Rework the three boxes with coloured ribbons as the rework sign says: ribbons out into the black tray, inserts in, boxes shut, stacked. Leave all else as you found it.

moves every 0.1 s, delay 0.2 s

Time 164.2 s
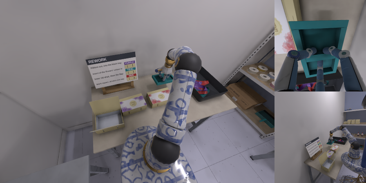C552 R558661414498599511523490597027t500480645i517507644m478512646e552567335

R442481474497500498500
R442482474498500498500
R442483473498500498500m508494496
R443484473498501498500m509494496
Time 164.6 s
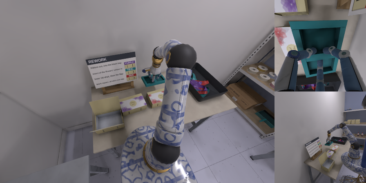C552 R534653403501600508523492597027t500480645i517507644m478512647e539554327

R442485474499500498500
R441487474500500498500i496501499e480490484
R442488473500500498500
R442489473500500498500
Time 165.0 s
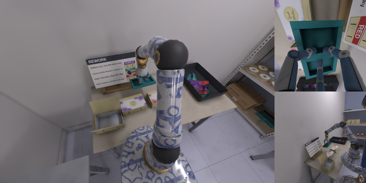C552 R509646392504600508523492597027t500480645i516507644m478512646e527547319

R441490473500500498500
R441491473501500498500
R442492472
R442493472501500499500
